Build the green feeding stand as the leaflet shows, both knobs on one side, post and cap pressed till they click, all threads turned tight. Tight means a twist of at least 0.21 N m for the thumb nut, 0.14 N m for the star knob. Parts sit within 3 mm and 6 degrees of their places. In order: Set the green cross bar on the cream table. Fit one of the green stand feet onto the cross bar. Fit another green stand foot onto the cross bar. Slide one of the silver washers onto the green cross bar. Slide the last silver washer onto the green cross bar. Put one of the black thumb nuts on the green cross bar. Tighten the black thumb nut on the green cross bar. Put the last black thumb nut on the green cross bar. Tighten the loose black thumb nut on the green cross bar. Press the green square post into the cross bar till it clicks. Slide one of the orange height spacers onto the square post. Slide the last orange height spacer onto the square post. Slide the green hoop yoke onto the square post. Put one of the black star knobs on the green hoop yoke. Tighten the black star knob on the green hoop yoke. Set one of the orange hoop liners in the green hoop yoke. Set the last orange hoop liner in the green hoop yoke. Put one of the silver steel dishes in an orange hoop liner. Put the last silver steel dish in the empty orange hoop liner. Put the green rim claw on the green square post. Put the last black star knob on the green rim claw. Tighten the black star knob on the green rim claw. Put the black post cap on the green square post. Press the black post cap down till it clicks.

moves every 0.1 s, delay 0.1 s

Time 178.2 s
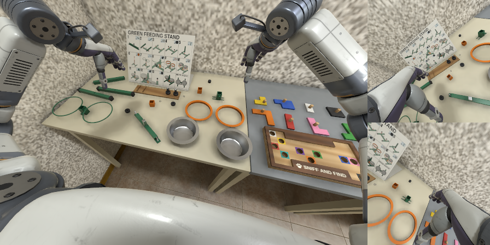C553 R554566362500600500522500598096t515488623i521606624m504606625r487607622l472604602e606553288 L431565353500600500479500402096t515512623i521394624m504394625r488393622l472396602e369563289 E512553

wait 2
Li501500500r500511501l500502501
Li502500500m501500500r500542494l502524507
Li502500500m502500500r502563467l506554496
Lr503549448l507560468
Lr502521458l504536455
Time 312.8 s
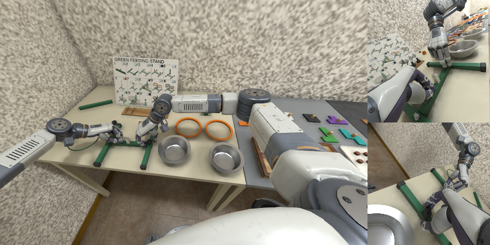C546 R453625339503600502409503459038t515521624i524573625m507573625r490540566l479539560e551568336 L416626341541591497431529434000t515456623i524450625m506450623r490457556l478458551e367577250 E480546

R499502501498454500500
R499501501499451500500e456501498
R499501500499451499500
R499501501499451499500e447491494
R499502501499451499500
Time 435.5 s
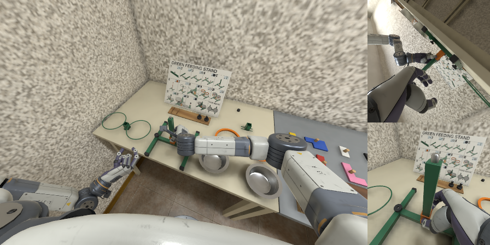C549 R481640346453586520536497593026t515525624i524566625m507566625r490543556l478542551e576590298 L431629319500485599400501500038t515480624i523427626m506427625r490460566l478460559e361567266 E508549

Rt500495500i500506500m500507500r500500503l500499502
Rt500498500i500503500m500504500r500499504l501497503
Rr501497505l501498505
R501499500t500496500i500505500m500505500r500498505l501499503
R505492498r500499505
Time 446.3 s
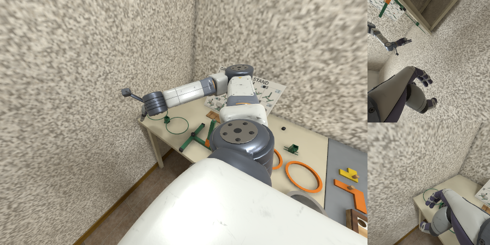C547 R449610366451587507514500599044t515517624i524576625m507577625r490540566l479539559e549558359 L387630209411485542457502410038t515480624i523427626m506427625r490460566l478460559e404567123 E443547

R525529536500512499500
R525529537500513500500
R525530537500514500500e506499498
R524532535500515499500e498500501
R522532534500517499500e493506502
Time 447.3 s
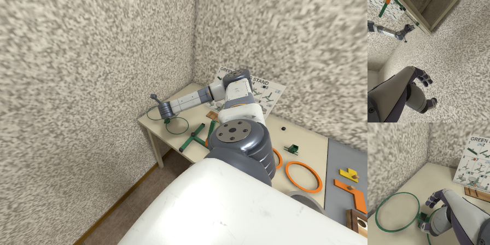C547 R469640398462588530562500578044t515517624i524576625m507577625r490540566l479539559e546564359 L387630209411485542457501410038t515480624i523427626m506427625r490460566l478460559e404567123 E443547

hold
R500500500500500500500
hold
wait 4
R499508501
R497516502
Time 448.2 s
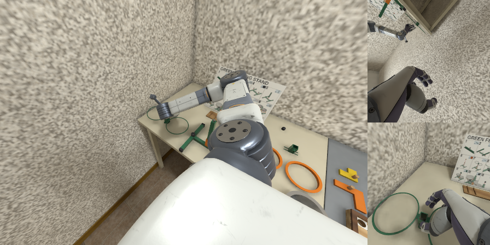C547 R469640398463588531564500577044t515517624i524576625m507577625r490540566l479539559e544565359 L387630209411485542457502410038t515480624i523427626m506427625r490460566l478460559e404567123 E443547

R497517502
R497514502
R497512501
R498510501
R499506501
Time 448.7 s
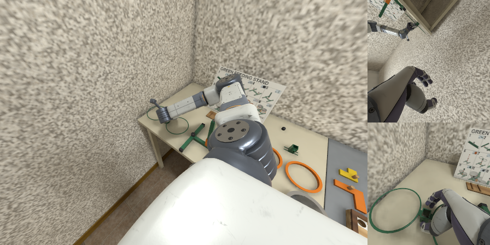C547 R467649399463588531564500577044t515517624i524576625m507577625r490540566l479539559e541569359 L387630209411485542457501410038t515480624i523427626m506427625r490460566l478460559e404567123 E443547

hold
hold
Rt500505500i500496500m500495500
hold
Rt500505500i500496500m500495500
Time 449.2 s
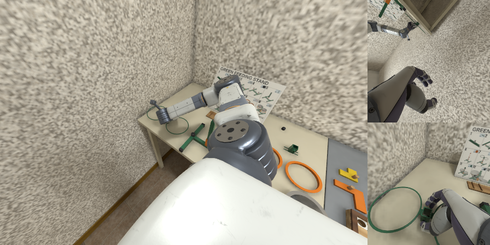C547 R467650399463588531564500577038t515521624i524573625m507573625r490540566l479539559e541569359 L387630209411485542457502410038t515480624i523427626m506427625r490460566l478460559e404567123 E443547

Rt500504500i500496500m500495500
Rt500504500i500496500m500495500
Rt500504500i500496500m500495500
Rt500505500i500496500m500495500
Rt500505500i500496501m500499500
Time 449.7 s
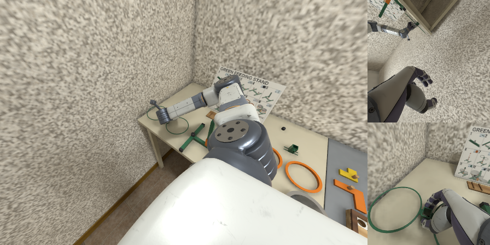C547 R467650399463588531564500577026t515526625i524567625m507566626r490540566l479539559e541569359 L387630209411485542457502410038t515480624i523427626m506427625r490460566l478460559e404567123 E443547

Rt500500499i500496501
Rt500502499i500499500m500498499
Rt501508498i500497498m499494498r500500499l500500499
Rt501516497i499495498m499492498r500500497l500500498
Rt502520495i499493498m499491497l501500497
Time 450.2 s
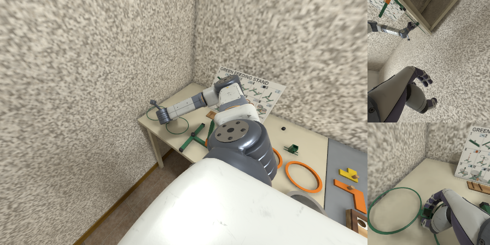C547 R467650399463588531564500577023t515527624i524565625m506565625r490540565l479539558e541569359 L387630209411485542457501410038t515480624i523427626m506427625r490460566l478460559e404568123 E443547

Ri499492498r500500497
R500497500t501517495r500500497l501500497
R500490500r500500497
R500481500r500500497l500500498
R500477500r500500497l500500498
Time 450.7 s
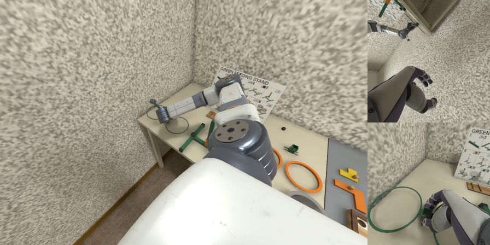C547 R467646399463588531564500577022t515528624i524565625m506565626r490540560l479539554e542568359 L387630209411485542457501410038t515480624i523427626m506427625r490460566l478460559e404567123 E443547

R500478500
R501487500m500491496r500501498l500501498
R500495500
hold
Rr499501499l500501499
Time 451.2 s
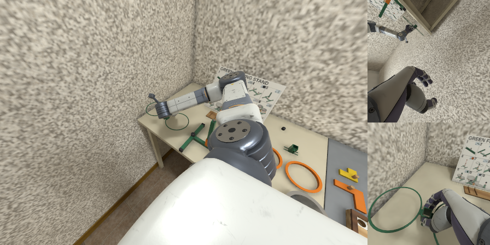C547 R467640399463588531564500577022t515528624i524565625m506565625r491541558l479540552e544565359 L387630209411485542457501410038t515480624i523427626m506427625r490460566l478460559e404567123 E443547

hold
hold
Rr500501499l500501500
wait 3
R502490504
R504479511
R509470522
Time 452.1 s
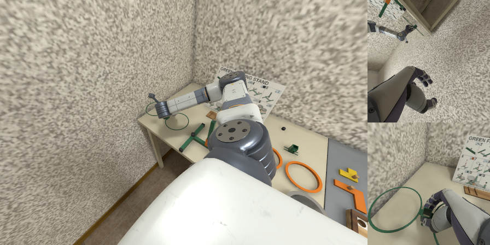C547 R468637400463588531564500577022t515528624i524565625m506565625r490542556l478542551e546564359 L387630209411485542457501410038t515480624i523427626m506427625r490460566l478460559e404567123 E443547

R514466531
R516465536
R517466538
R517467540
R517470539
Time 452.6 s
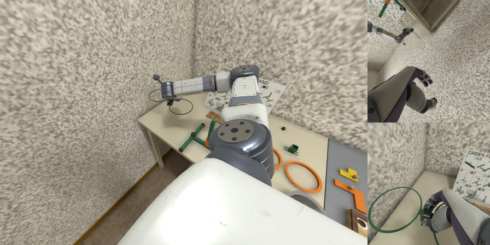C547 R475619419463588530564500577022t515528624i524565625m506565625r490542556l478542551e553557357 L387630209411485542457501410038t515480624i523427626m506427625r490460566l478460559e404567123 E443547

R513476531
R510483522
R505491512
hold
hold
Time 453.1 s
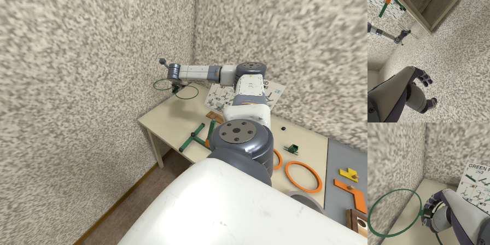C547 R481610431463588530564500577022t513528624i524565625m506566625r490542556l478542551e554555357 L387630209411485542457501410038t515480624i523427626m506427625r490460566l478460559e404567123 E443547

Rt505517495r500501499
B499500500
B493500497
B482502491
B468504483
B456504476
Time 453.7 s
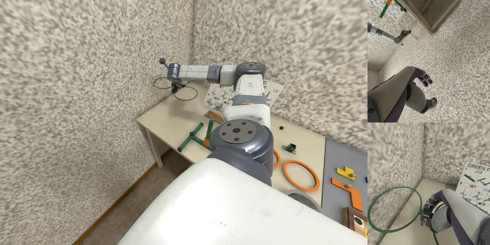C547 R481611431464588530564500577022t515528624i524565625m506565625r490543556l478542551e559555354 L387630209411485542457501410038t515480624i523427626m506427625r490460566l478460559e407567121 E443547

B448505472
R504498498500500501500 B441505469
B439502467
B440501467
B443500469
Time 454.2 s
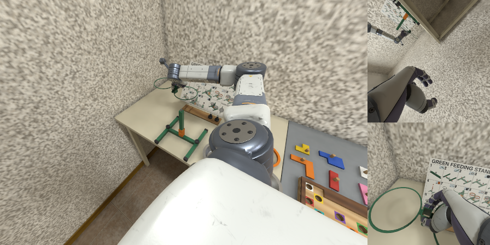C547 R481610431463588530564500577022t515528624i524565625m506565625r490543556l478542551e559555355 L387630209411485542457502410038t515480624i523427626m506427625r490460566l478460559e406568122 E443547

B450498473
B460498478
B471498484
B484498492
hold
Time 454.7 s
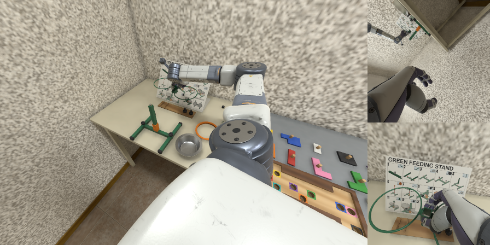C547 R480609431462587531564501577022t515528624i524565625m506565625r490543556l478542551e554555357 L386630209411484542457502410038t515480624i523427626m506427625r490460566l478460559e403568123 E443547

hold
hold
hold
hold
hold
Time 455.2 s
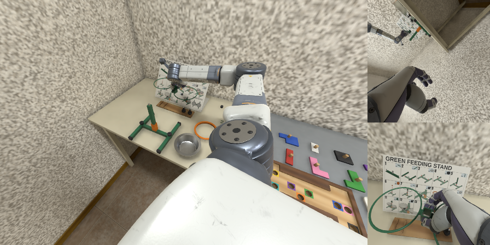C547 R481610431463588530564500577022t515528624i524565625m506565625r490543556l478542551e555555357 L387630209411485542457502410038t515480624i523427626m506427625r490460566l478460559e404567123 E443547

hold
hold
R496491495500498500500
R493482487500496500500
R488476476500496500500t501517495i498491497m500491497
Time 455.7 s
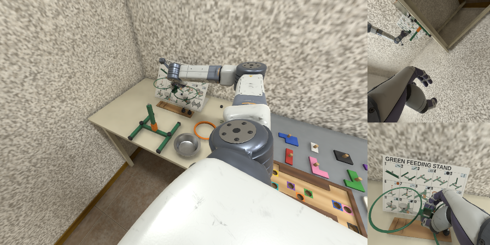C547 R480607430462588530562500578022t515528624i524565625m506565625r490543556l478542551e556554356 L387630209411485542457501410038t515480624i523427626m506427625r490460566l478460559e404567122 E443547

R482474467500496500500
R478475462500496500500
R476478460500496500500
R476481460500496500500
R476484459500496500500
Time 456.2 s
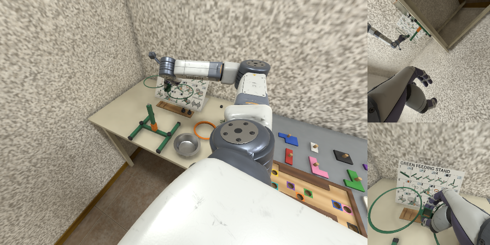C547 R469595411460588527556500583022t515528624i523565625m507565625r490543556l478542551e554554357 L387630209411485542457502410038t515480624i523427626m506427625r490460566l478460559e404568123 E443547

R476485458500496500500
R475487458500496500500
R474491458500496500500e478501508
R475496458500495499500e476503507
R480501466500495500500e481504505
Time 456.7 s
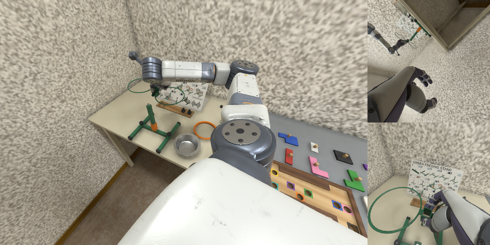C547 R455588388458587525550499587022t515528624i523565625m507565625r490543556l478542551e544555361 L387630209411485542457501410038t515480624i523427626m506427625r490460566l478460559e404567123 E443547

R486509475499496500500e486505503
R492511486500497500500
R497510494500497500500
R499506498
hold
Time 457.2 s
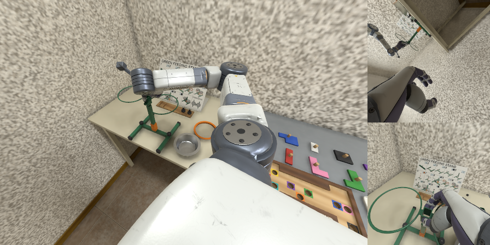C547 R450592378457588522544499590022t514528624i523565625m507565625r490543556l478542551e540557361 L387630209411485542457501410038t515480624i523427626m506427625r490460566l478460559e404567123 E443547

hold
hold
hold
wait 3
R501503500
R501506500500501500500
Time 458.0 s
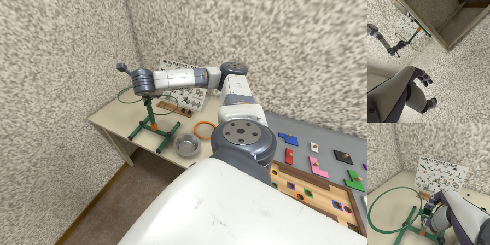C547 R450592378457588522544499590022t515528624i523565625m507565625r490543556l478542551e540557361 L387630209411485542457501410038t515480624i523427626m506427625r490460566l478460559e404567123 E443547

R501506500
R500505500
R500503500
hold
hold
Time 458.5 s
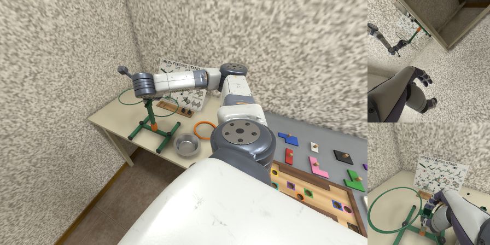C547 R450595378457588522544499590022t515528624i523565625m507565625r490543556l478542551e540558361 L387630209411485542457501410038t515480624i523427626m506427625r490460566l478460559e404567123 E443547

hold
hold
hold
R501499500
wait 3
R500506500
R500513500
R501521500
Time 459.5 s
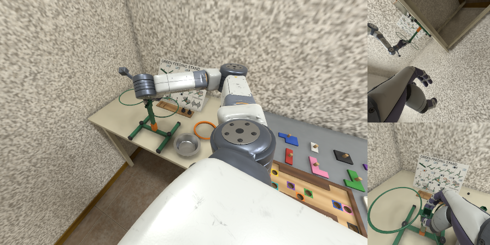C547 R450598378457588522545499590022t515528624i523565625m507565625r490543556l478542551e540559361 L387630209411485542457502410038t515480624i523427626m506427625r490460566l478460559e404567123 E443547

R501526500
R500528500
R500529500
R500528500
R501527500
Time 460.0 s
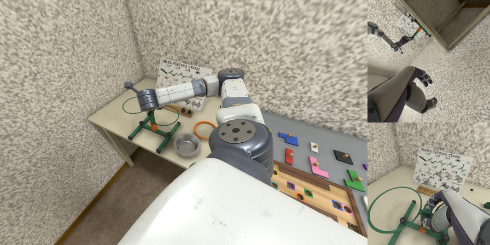C547 R450613378457588522544499590022t515528624i523565625m507565625r490543556l478542551e540563361 L387630209411485542457501410038t515480624i523427626m506427625r490460566l478460559e404567123 E443547

R501528500
R501528500
R500524500i500492498e495504500
R500519500e496503500
R501512500
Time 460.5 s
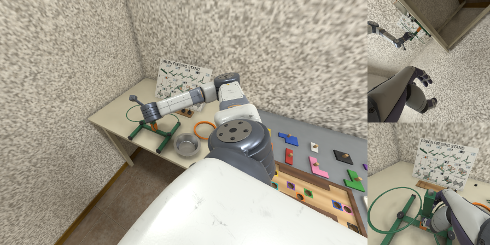C547 R450627378457588522544499590022t515528624i524565625m507565625r490543556l478542551e538567360 L387630209411485542457501410038t515480624i523427626m506427625r490460566l478460559e404567123 E443547

R501507500t502513497i499494499m499493498
Rt500505499i499498499m500498499
Rt500499500i500501500m500501500
R500501500t500497500i500503500m500503500
Rt500495500i500505500m500505500
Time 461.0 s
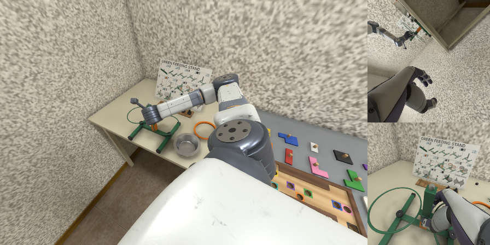C547 R450629378457588522544499590026t515526625i524567625m507567626r490543556l478542551e538568360 L387630209411485542457502410038t515480624i523427626m506427625r490460566l478460559e404568123 E443547

Rt500495500i500506500m500506500r500498504l501498502
Rt500497500i500503500m500504500l500499503
Rm500501500r500498507l500498505
R501498500t500495500i500505500m500504500l500500504
R504491498m500505500r500500504l500500502
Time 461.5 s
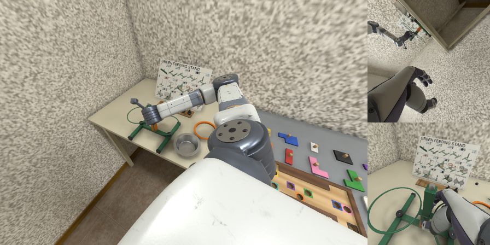C547 R450629378457588522544499590038t514520625i524573625m507573626r490540563l478540556e538568360 L387630209411485542457502410038t515480624i523427626m506427625r490460566l478460559e404568123 E443547

R508484496r500500502l501500502
R510480495r500500502
R510479495r500500502l500500502
R510480495t501500500
R509482495l500500501
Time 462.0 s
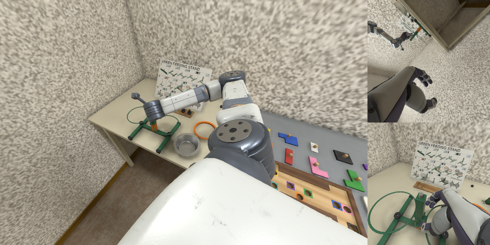C547 R455619375457588522544499590045t515517625i524577625m507577626r490540566l478540559e544563360 L387630209411485542457502410038t515480624i523427626m506427625r490460566l478460559e404568123 E443547

R505489497
R501496499
Rl501499501
hold
hold
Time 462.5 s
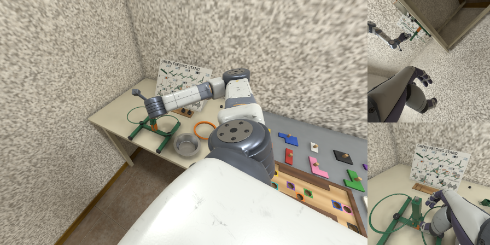C547 R457616375457588522544499590045t515517625i524577625m507577626r490540566l479539560e545562359 L387630209411485542457502410038t515480624i523427626m506427625r490460566l478460559e404568123 E443547

B500500499
B503501491
B507501477
B511501460
B514502447
B517503437
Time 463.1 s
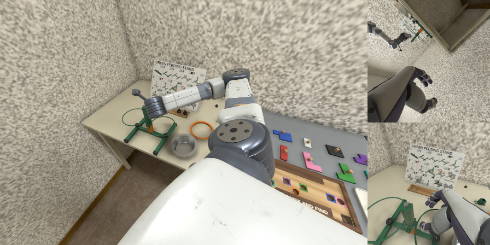C547 R457616375457588522544499590045t515517625i524577625m507577626r490540566l479539560e548562359 L387630209411485542457502410038t515480624i523427626m506427625r490460566l478460559e401568126 E443547

B518504433
B518505434
B516505438
B513505448
R501500500 B510505460
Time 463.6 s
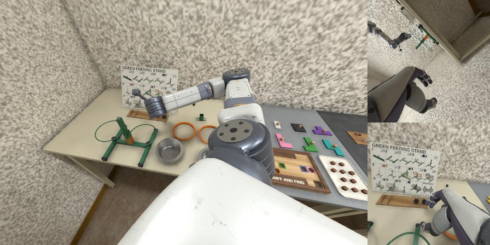C547 R457616375457588522544499590045t515517625i524577625m507577626r490540566l479539560e547562359 L387630209411485542457502410038t515480624i523427626m506427625r490460566l478460559e402568125 E443547

B506503475
hold
hold
B500500500
E512499
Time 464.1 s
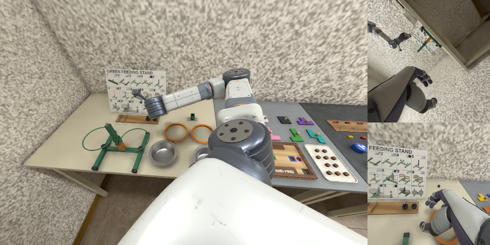C547 R457616375457588522544499590045t515517625i524577625m507577626r490540566l479539560e545562359 L387630209411485542457502410038t515480624i523427626m506427625r490460566l478460559e404568123 E443547

E538495
E568490
E587487
E585487
E562491
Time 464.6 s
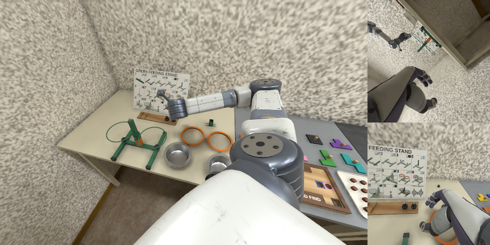C545 R499617379465588533568499574045t515517625i524577625m507577626r490540566l479539560e580563340 L386631240426485565434502425038t515480624i523427626m506427625r490460566l478460559e378568152 E459545

hold
hold
hold
hold
hold
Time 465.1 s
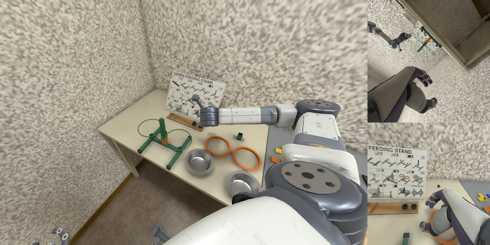C543 R524617376471588538579499562045t515517625i524577625m507577626r490540566l479539560e597564324 L389631257438485577422502437038t515480624i523427626m506427625r490460566l478460559e367569172 E469544

hold
R500497504497500498500t500503500i500498500m500497500
R500495510493500495500t500505500i500495500m500494500
R500502524490500492500t500505500
R501512538487500490500t500505500i500495500m500495500
R501522545487500490500t500503499i500499500m500498499l500500499
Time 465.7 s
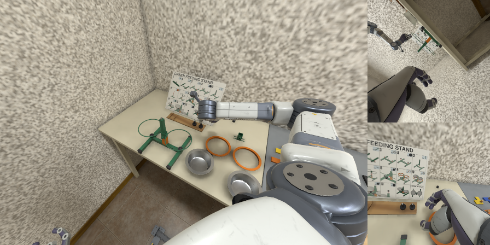C543 R524618383479594528579499562035t515522625i524572625m507572626r490540566l479539560e591565329 L389631257438485577422502437038t515480624i523427626m506427625r490460566l478460559e367569172 E469544

R501529546488500491500t500509498i500496499m500495498r500500498l500500498
R501535542489501491500t500503500i500498500m500498500r500500499l500500499
R501537537489500491500t500507499i500496499m500496499r500500498l500501499e461513517
R501533525491500492500t500496501i500501501m500502501r500500501l500500501e467509513
R500525513493500494500
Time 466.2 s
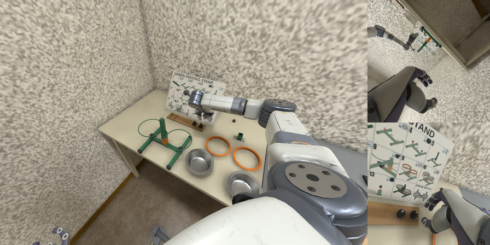C543 R525635404496600505579501561023t515530623i524567625m507566624r490540564l479539558e572572338 L389631257438485577422501437038t515480624i523427626m506427625r490460566l478460559e367569172 E469544

R500513505
R500504501499500499500
hold
hold
hold
